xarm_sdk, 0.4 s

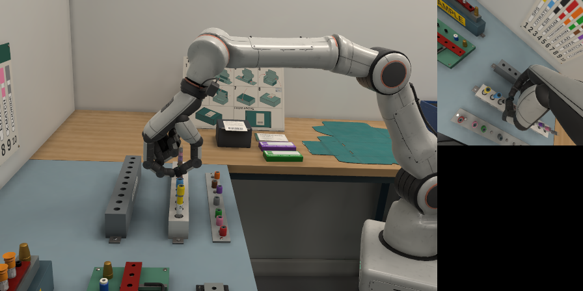R 631 334 113, -24 -11 -97, 89 38 -26, 2, tips 24 50 154, 26 82 156, 9 64 89, -15 61 79, -32 59 72. Camera 268 1184 514, 29 -90 -33, -95 -32 6
arm.set_servo_cartesian([630.8, 333.6, 112.9, -165.0, 0.4, 113.0])
arm.set_gripper_position(14)
arm.move_thumb(24.5, 49.6, 154.2)
arm.move_index(25.6, 81.8, 156.3)
arm.move_middle(9.4, 64.4, 89.3)
arm.move_ring(-14.6, 61.1, 79.1)
arm.move_little(-31.5, 59.1, 71.9)

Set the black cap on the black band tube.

arm.set_servo_cartesian([632.3, 333.8, 109.5, -165.1, 0.3, 112.9])
arm.set_gripper_position(0)
arm.move_thumb(25.6, 55.9, 151.6)
arm.move_index(26.9, 75.1, 153.3)
arm.move_middle(9.4, 64.5, 89.3)
arm.move_ring(-15.0, 61.5, 78.9)
arm.move_little(-30.9, 59.1, 71.8)
